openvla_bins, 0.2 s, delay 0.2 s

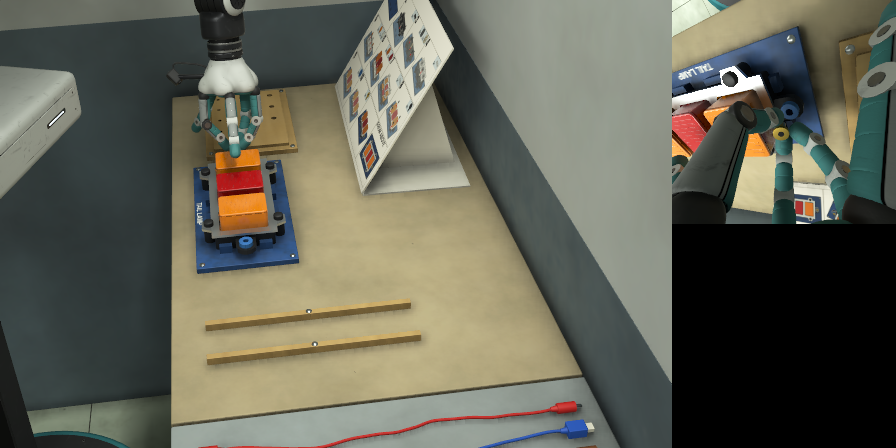R -180 -146 1691, 6 94 34, 90 -20 38, 11, tips 0 -14 146, 108 -35 134, 8 11 146, -8 11 147, -110 -36 132. Base. Camera 901, -3 -82 -57

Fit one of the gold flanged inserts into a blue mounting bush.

127 134 134 140 127 129 18 128 128 128 128 128 128 128 128 128 128 128 128 128 128 128 128 128 128
